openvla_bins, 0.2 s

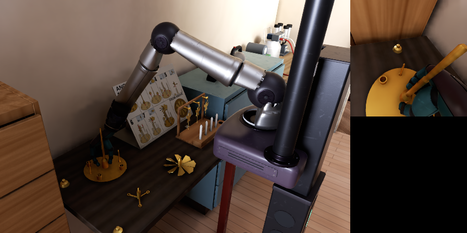R -286 183 1118, 17 97 20, -98 17 -1, 19, tips 15 23 124, 15 71 126, 6 43 74, -10 41 66, -21 39 59. Base. Camera 740, 2 -87 -49

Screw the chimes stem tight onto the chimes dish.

128 128 128 130 64 92 50 128 128 128 128 128 128 128 128 128 128 127 128 128 128 128 128 128 128
